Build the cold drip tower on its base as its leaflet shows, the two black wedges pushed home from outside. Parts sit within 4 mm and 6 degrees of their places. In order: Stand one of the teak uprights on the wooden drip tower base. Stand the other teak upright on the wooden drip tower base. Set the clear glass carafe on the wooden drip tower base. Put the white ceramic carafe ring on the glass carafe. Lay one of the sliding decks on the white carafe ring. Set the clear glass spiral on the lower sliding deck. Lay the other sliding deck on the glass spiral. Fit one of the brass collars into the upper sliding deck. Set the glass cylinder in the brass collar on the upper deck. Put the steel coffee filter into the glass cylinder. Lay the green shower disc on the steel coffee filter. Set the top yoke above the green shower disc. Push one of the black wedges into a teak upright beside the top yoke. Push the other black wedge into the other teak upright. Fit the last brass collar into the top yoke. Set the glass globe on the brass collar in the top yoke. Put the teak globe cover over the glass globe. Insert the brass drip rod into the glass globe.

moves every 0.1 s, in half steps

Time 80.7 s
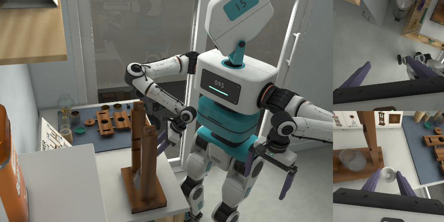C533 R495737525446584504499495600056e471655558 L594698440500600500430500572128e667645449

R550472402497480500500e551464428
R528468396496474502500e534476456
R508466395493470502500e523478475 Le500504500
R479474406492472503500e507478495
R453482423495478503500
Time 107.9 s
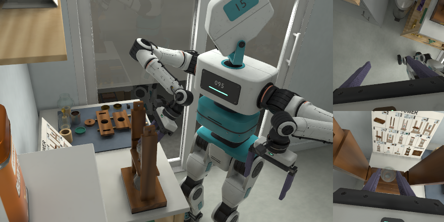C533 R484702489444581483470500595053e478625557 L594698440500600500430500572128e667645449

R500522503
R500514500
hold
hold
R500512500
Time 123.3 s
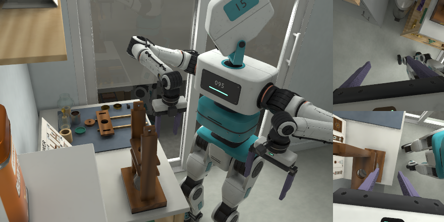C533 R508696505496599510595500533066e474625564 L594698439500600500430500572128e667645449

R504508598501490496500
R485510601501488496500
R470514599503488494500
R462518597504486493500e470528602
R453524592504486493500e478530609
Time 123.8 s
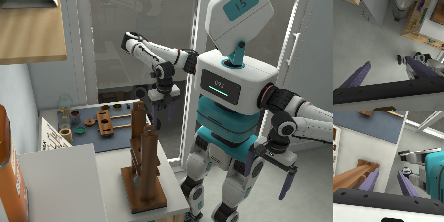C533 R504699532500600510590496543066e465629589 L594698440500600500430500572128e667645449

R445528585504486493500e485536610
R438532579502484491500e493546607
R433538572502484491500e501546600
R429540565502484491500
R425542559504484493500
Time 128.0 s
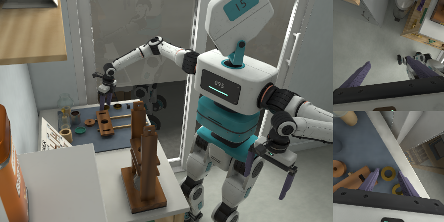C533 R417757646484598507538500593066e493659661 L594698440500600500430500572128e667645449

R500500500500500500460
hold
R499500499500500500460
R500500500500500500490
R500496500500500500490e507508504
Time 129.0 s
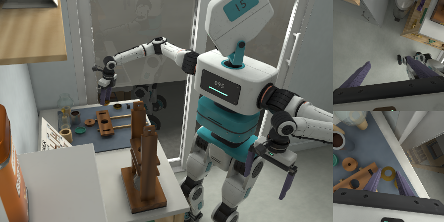C533 R419743641484599506536501593051e498660664 L594698440500600500430500572128e667646449

R529460416500492494500
R531468405500492494500
R534468402498492493500e476498484
R536468403498490493500e475498483
R534468402498490496500e469496478
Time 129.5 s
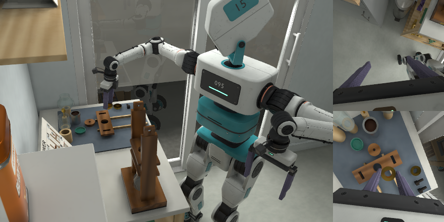C533 R427735617488599505529499596051e493659661 L594698440500600500430500572128e667645449

R534468402498492496500
R536468403498492493500
R536468406498490493500
R540466407498490496500
R546464410500490497500
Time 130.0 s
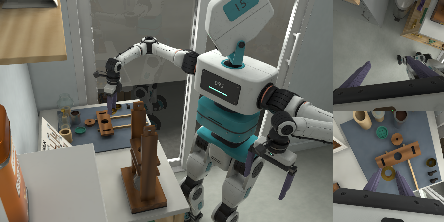C533 R438725588492600503519499598051e483656652 L594698440500600500430500572128e667646449

R549464412500490497500
R553462416500488497500
R558460420500488497500e468476452
R562458424501488499500
R565458430501488501500
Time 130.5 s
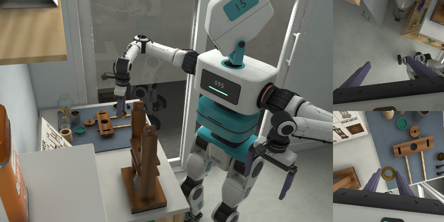C533 R452715568493600503510497600051e472650639 L594698440500600500430500572128e667645449

R571458435501488501500
R575456441501486501500
R578456446501486501500e478462440
R581456449501486501500
R579456445501486501500
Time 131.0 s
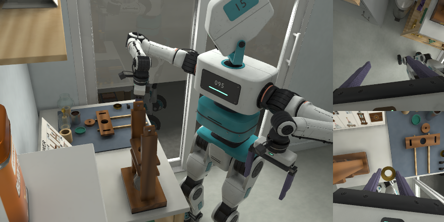C533 R473703552489599504497496600051e465641623 L594698440500600500430500572128e667645449

R576460439501486501500
R571466432500486503500e495452404
R566470423500486503500
R557476415497486503500
R552482409496488502500
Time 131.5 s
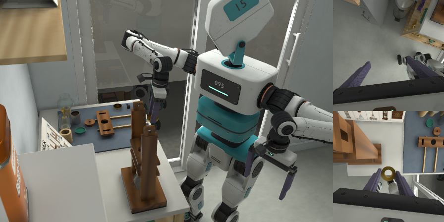C533 R493694530485599503483495598051e464629595 L594698440500600500430500572128e667645449

R541490403496488502500e521478401
R534496396496488502500e526484405
R524502395493488502500e526494414
R513506396493490502500
R490510403493490502500
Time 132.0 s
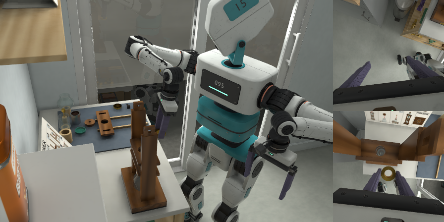C533 R500694502484599498473497596051e471626569 L594698440500600500430500572128e667645449

R468514415493492502500
R448516441
R437514462496498502500
R441510479e493510507
R453508490e495504509
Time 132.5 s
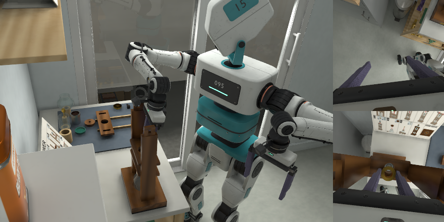C533 R487698489484599495470500595051e472631563 L594698440500600500430500572128e667645449

R473504494
hold
hold
hold
R499502501
R496508502
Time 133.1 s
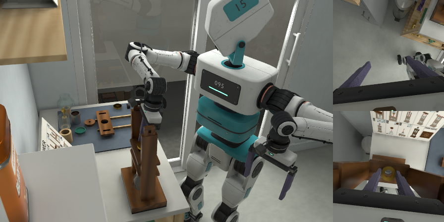C533 R485698489483598495470500595051e472632564 L594698440500600500430500572128e667646449

R499512501
R500514500
R500512500
R500510500
R500506500
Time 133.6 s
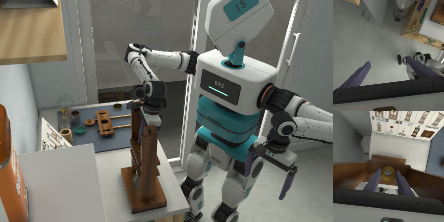C533 R484702489483598495470500595051e471633564 L594698440500600500430500572128e667646449

hold
hold
R500500500500498500516
hold
hold
hold
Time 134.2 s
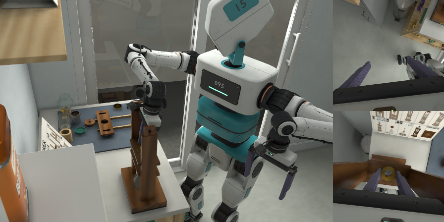C533 R484702489483598494469500595061e471634564 L594698440500600500430500572128e667646449

hold
hold
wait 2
R503480500500500500506
R509460502
R526456510
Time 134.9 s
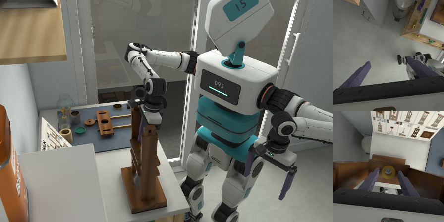C533 R485698489483598494469500595067e472632564 L594698440500600500430500572128e667646449

R546464520e507472504
R561470533501500499500e506472508
R562476550e501478517
R540484573503498497500e488486540
R514490590504498496500
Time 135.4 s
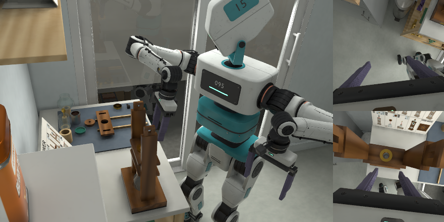C533 R499690501484599495468500595073e472626569 L594698439500600500430500572128e667645449

R487496598505498494500
R469500601507496495500
R456504597e475514603
R446506594
R436510587504500501500
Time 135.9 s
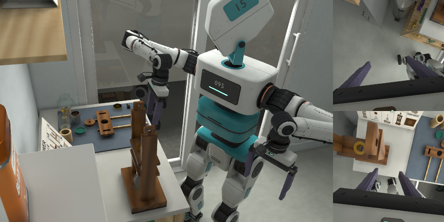C533 R492690525486599497466498594073e464629596 L594698440500600500430500572128e667646449

R427514579503502503500
R419518570502504504500
R413520562500504508500
R408522552499504510500e513526573
R403524545498506511500
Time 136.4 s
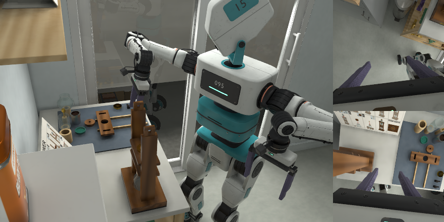C533 R468695546481598497469497595073e465639620 L594698440500600500430500572128e667646449

R402524541498506511500
R400526540498506511500
R400526540496506513500
R400526540496506513500
R400524540496508513500
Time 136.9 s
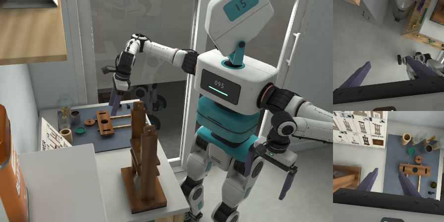C533 R444702556473596496474497596073e469647634 L594698440500600500430500572128e667645449

R400524540496508513500
R400524537496506513500
R400524537496506513500
R400524540496506513500
R400524540496506513500
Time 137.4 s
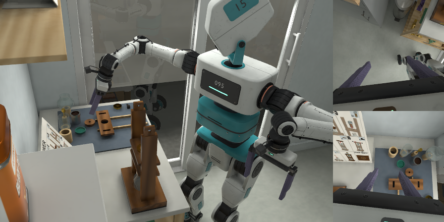C533 R414709568462592495481497598073e472651639 L594698440500600500430500572128e667645449

R400524537496506513500e501500499
R400524537495506512500
R400522537494506513500
R403524537496506513500
R411528533496506513500
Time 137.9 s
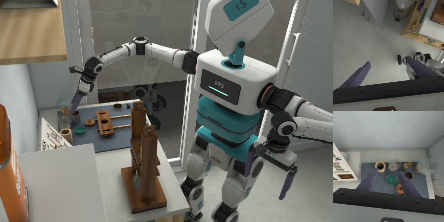C533 R390716578453588494486499599073e471652637 L594698440500600500430500572128e667645449

R425534527496506510500
R451536516
R478534504499500504500
R493522499499500504500
hold
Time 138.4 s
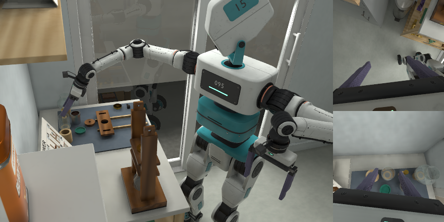C533 R376725584448585495489500599073e469654633 L594698440500600500430500572128e667645449

hold
hold
hold
R497518500
R494538500500502500500
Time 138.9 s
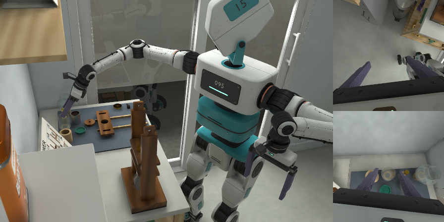C533 R375728583447585495489500599073e469654633 L594698440500600500430500572128e667645449

R492550500
R490548499e490508481
R491542498e492504482
R493534499
R494520500
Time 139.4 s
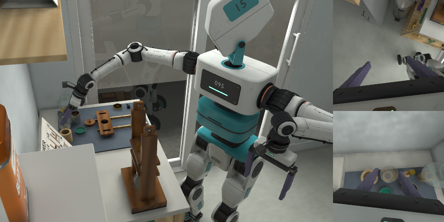C533 R373738583447585495490500600073e466657628 L594698440500600500430500572128e667646449

hold
hold
R501498499
R501498499500500500492
R500500500
hold
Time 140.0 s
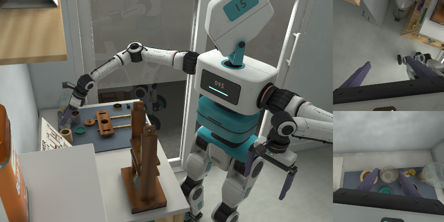C533 R373739583447585495490500600073e466657628 L594698440500600500430500572128e667646449

hold
hold
R500500500500500500492
hold
R500500500500500500492
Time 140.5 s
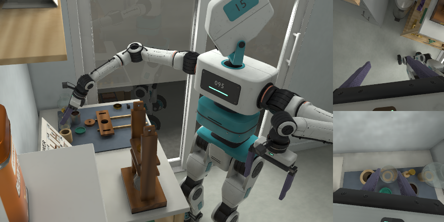C533 R373739583447585495490500600056e466657628 L594698440500600500430500572128e667646449

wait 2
R500496500
R500478500
R501454499
R505432494
R512420487500498500500
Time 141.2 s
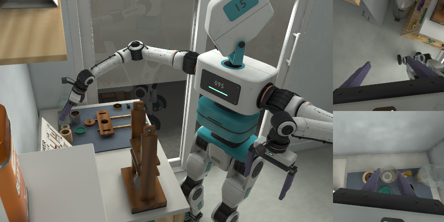C533 R373730583447585495490499600056e467655630 L594698440500600500430500572128e667646449

R529422467497494500500
R544432451499490501500
R556440437500488500500
R561444431499488499500
R561446429499488499500e501482499
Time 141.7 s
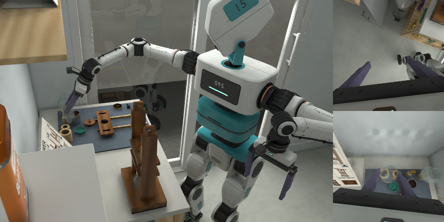C533 R386712569448585490482501598056e469651634 L594698440500600500430500572128e667645449

R561446429499488499500e498478493
R564446428499488499500
R563446430499488499500
R563446430499486499500
R563446430497486500500
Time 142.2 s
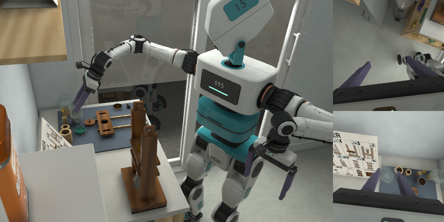C533 R401698552449584483471502596056e468646630 L594698440500600500430500572128e667645449

R563446430499488501500
R563444430500488500500
R563444430499488499500e491466459
R563446430499488499500
R563446433497488500500
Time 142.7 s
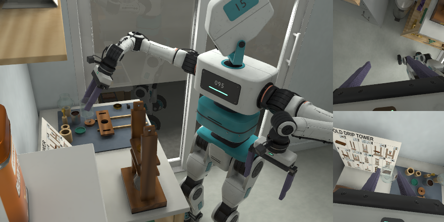C533 R420681531452584476459503591056e465639620 L594698440500600500430500572128e667645449

R564448434497488500500
R566446433500490500500
R567444434500492500500e502458440
R569446435500492500500e507456442
R567446437500492500500e509460441
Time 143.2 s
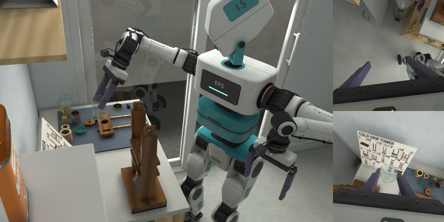C533 R439667512454584471451503587056e465629604 L594698440500600500430500572128e667645449

R569448438500494500500e513460437
R572450441500496500500e518460435
R575448443e525458433
R576450448501500501500e530458433
R579458450501502501500e536458430
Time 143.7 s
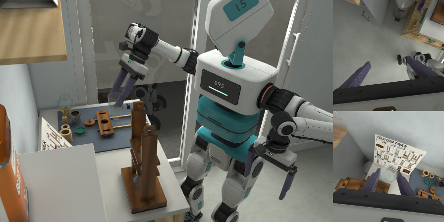C533 R459653496455584471448502586056e471617586 L594698440500600500430500572128e667645449

R582468453501504501500e540462431
R579496463501506501500e535476440
R569528473503506500500e524492452
R552554484e511504467
R538568494500502500500
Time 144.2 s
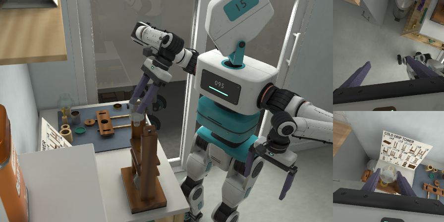C533 R478655487453585475453500588056e478612571 L594698440500600500430500572128e667645449

R527572500
R519572503
R513568504501500499500
R510564506
R507554507
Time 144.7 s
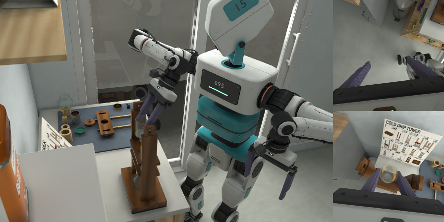C533 R483673487453585475453500588056e475619568 L594698440500600500430500572128e667645449

R504542504
R503522503
hold
hold
R499502501
R496506502
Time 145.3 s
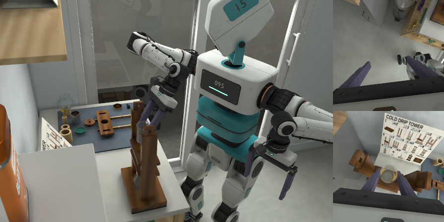C533 R484680488453585475453500588056e474622568 L594698440500600500430500572128e667645449

R497512503
R500518500e501500499
R501528499
R501532501
R500534500
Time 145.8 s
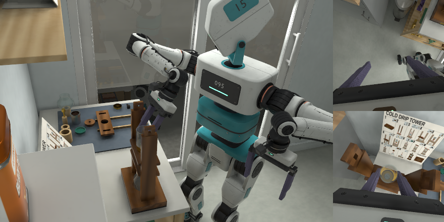C533 R484687489453585475453500588056e473624567 L594698440500600500430500572128e667646449

R500530500
R500518500
hold
hold
R501502501500500500516
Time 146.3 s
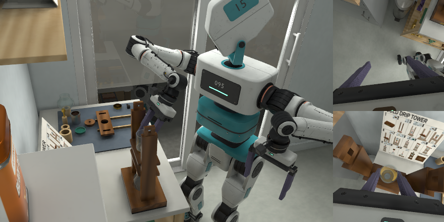C533 R484691488453585475453500588056e473625567 L594698440500600500430500572128e667646449

hold
R500502500
hold
hold
hold
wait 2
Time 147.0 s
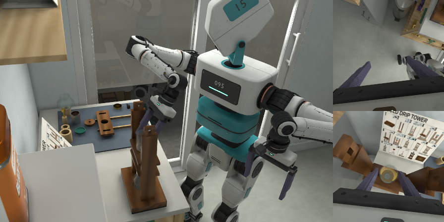C533 R484691489453585475453500588072e473626567 L594698440500600500430500572128e667646449

R503478503
R507454504
R507434504
R501424501
R486420495
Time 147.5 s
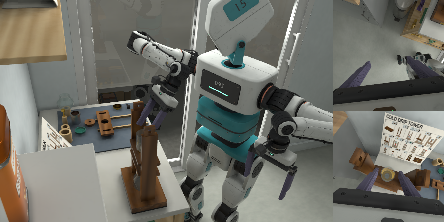C533 R485678489453585475453500588072e475620569 L594698440500600500430500572128e667646449

R471420490503502500500e513468509
R463420491501502499500e513470509
R456424495501502499500e508478512
R442432508501504496500e502486518
R432446519503508494500
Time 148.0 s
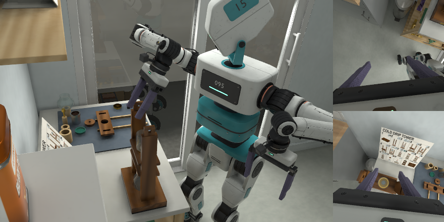C533 R474657488455586477455500589072e477614572 L594698440500600500430500572128e667646449

R427476537502510491500
R426508552504512490500
R430536561504512490500
R437554564505512488500e468530557
R447566565505512488500
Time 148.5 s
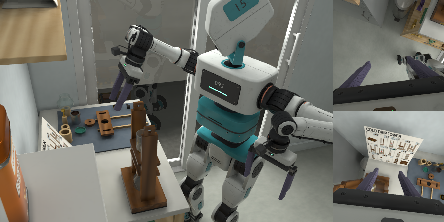C533 R454660503462591485465501593072e470619584 L594698440500600500430500572128e667645449

R453572565504512490500
R453574568505510491500
R453570568505510491500
R452566569504510493500
R450564571503512494500e492534560
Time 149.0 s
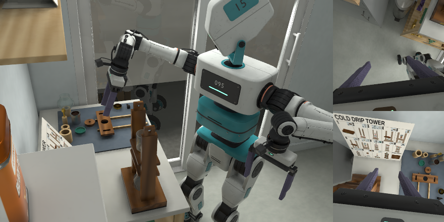C533 R441680521469595492474500597072e464631600 L594698440500600500430500572128e667645449

R449562572503512494500e496532561
R449558575503510497500e499532561
R448556577501510499500e504532562
R446554578501510499500e506530556
R446552578501510501500
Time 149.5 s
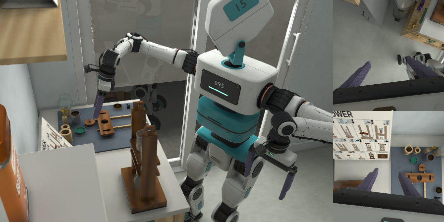C533 R427696542471596496484499599072e464640617 L594698440500600500430500572128e667646449

R447548581500510503500
R445544582500508503500
R444542584502508504500
R444540584500510506500
R443538585499510507500
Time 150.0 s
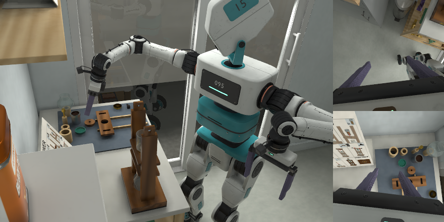C533 R412708565468595499493499600072e468648632 L594698440500600500430500572128e667645449

R443538585499508507500
R443536585500508508500
R444536587500510508500
R445536585499510507500
R444538584499508507500
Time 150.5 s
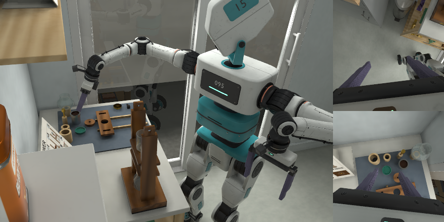C533 R396719589462593501501499600072e474653642 L594698440500600500430500572128e667645449

R444538584500508506500
R449542578500508506500
R457544566499506507500
R473544543500504506500
R487538518
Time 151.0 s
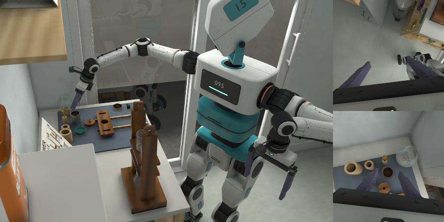C533 R384731608458591504507499600072e475655644 L594698440500600500430500572128e667645449

R496522502
hold
R501500499
hold
R500502500
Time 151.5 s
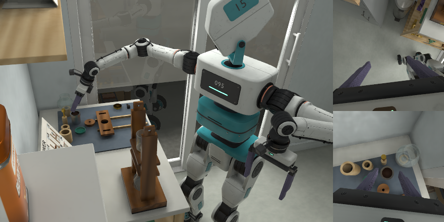C533 R383733608458590504507499600072e475655643 L594698440500600500430500572128e667645449

R497514497
R496528496
R493536496499500499500
R491538498
R494534500
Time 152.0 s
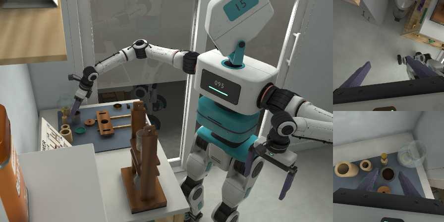C533 R382742607458591503508500600072e473657640 L594698440500600500430500572128e667645449

R497526500
R499514501
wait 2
R500500500500500500460
R500500500500500500460
R500500500500500500460
hold
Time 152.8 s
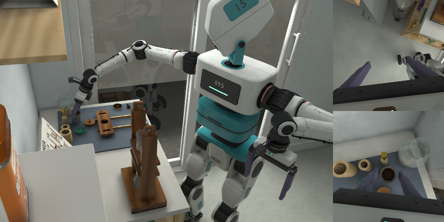C533 R381744608458591503508500600072e472657639 L594698440500600500430500572128e667645449

hold
R500500500500500500460
R500496500500500500490
R500478500500500500490
R500452497500500500490
